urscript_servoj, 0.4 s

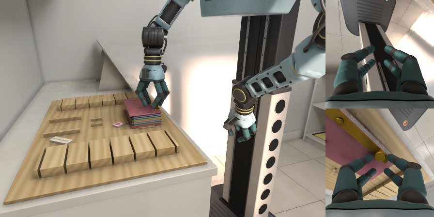R joints 27 29 -65 110 -146 91 122, 354 -64 884, 7 4 -100, -55 83 -1, 29, tips 18 -22 130, 19 23 131, -19 18 130, -19 -16 129. L joints 32 45 -114 110 -140 38 3, 74 86 760, -31 -35 -88, 22 -93 29, 19, tips 19 18 131, 19 -18 131, -19 -18 131, -19 18 131. Torso joints 831. Base. Camera 666 633 1140, -43 -84 -34, -89 46 -2
servoj([0.4775, 0.5011, -1.1339, 1.9180, -2.5510, 1.5866, 2.1333]) # right
rq_move(189) # right
set_thumb([0.018, -0.022, 0.130]) # right
set_index([0.019, 0.023, 0.131]) # right
set_middle([-0.019, 0.018, 0.130]) # right
set_ring([-0.019, -0.016, 0.129]) # right
servoj([0.5541, 0.7786, -1.9892, 1.9209, -2.4443, 0.6633, 0.0502]) # left
rq_move(211) # left
set_thumb([0.019, 0.018, 0.131]) # left
set_index([0.019, -0.018, 0.131]) # left
set_middle([-0.019, -0.018, 0.131]) # left
set_ring([-0.019, 0.018, 0.131]) # left
set_torso([0.831])
set_base([0.000, 0.000, 0.0000])

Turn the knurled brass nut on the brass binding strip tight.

servoj([0.6623, 0.5617, -1.3307, 1.9214, -2.3474, 1.4735, 1.2036]) # right
rq_move(186) # right
set_thumb([0.018, -0.023, 0.131]) # right
set_index([0.019, 0.024, 0.131]) # right
set_middle([-0.019, 0.023, 0.131]) # right
set_ring([-0.019, -0.024, 0.131]) # right
servoj([0.5530, 0.7785, -1.9891, 1.9206, -2.4456, 0.6631, 0.0509]) # left
rq_move(210) # left
set_index([0.019, -0.018, 0.130]) # left
set_middle([-0.019, -0.018, 0.130]) # left
set_ring([-0.019, 0.018, 0.130]) # left
set_base([0.000, 0.000, -0.0003])
